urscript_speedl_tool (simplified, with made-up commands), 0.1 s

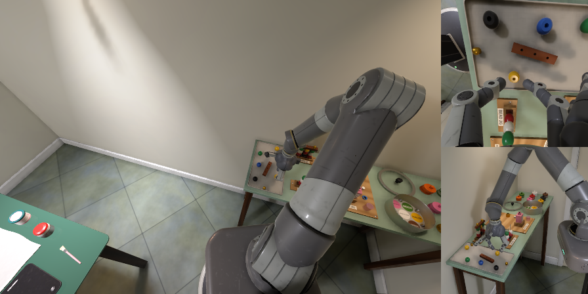R 316 835 493, 0 100 0, 30 0 96, 33, tips 0 -29 176, 30 125 157, 0 27 178, -30 125 157. Base. Camera 894, 0 78 63, 100 0 0

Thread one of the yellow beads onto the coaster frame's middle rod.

speedl(in_tool([0.003, 0.003, 0.075, 0.00, 0.00, 0.00]), a=5)
rq_move(199)
set_thumb([0.000, 0.000, 0.000])
set_index([0.000, 0.000, 0.000])
set_middle([0.000, 0.000, 0.000])
set_ring([0.000, 0.000, 0.000])
set_base([0.000, 0.000, 0.00])
